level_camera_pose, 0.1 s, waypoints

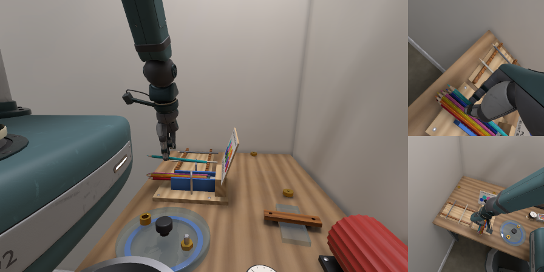R -109 204 558, 1 95 -32, 10 32 94, 0, tips 15 36 125, 16 54 126, 6 43 71. Base. Camera 1184, 0 25 97, 100 0 0
R473551389501595468510532594000t500500500i500500500m500500500 B500500500

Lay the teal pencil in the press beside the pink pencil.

R473556390501595468510532594000t500503500i501497499m500500501
